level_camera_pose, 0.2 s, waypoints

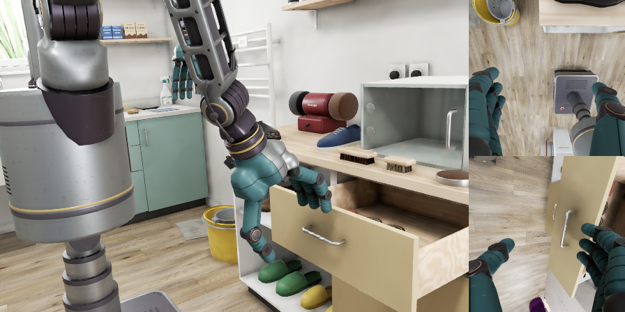R 107 379 885, 37 88 28, 69 -47 55, 150, tips 0 -90 232, 37 87 235, 0 88 235, -37 87 235. L -194 121 1795, 0 100 0, 51 0 -86, 202, tips 0 120 232, 37 -117 234, 0 -117 234, -37 -117 234. Camera 523, -2 22 97, 100 7 0
R527595471537588528569453555150t500500500i500500500m500500500r500500500 L452530699500600500551500414202t500500500i500500500m500500500r500500500

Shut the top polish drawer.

R526602473545585529570447548150t500499500
